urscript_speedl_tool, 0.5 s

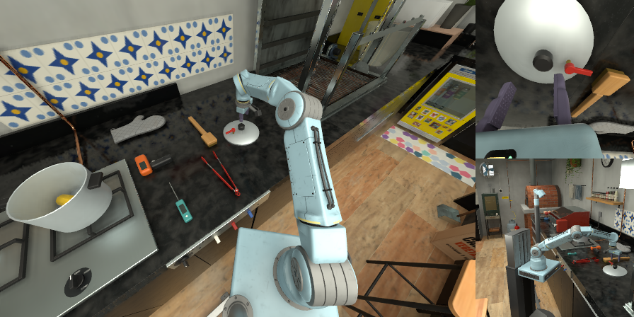R 20 523 669, -3 100 4, -45 2 -89, 58. Base. Head 8 52. Camera 1567, 0 79 62, 100 0 0

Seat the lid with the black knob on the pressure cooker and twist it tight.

speedl(in_tool([0.009, -0.012, 0.052, -0.07, 0.08, -1.40]), a=5)
rq_move(50)
set_base([0.000, 0.000, 0.000])
set_head([0.00, 0.00])
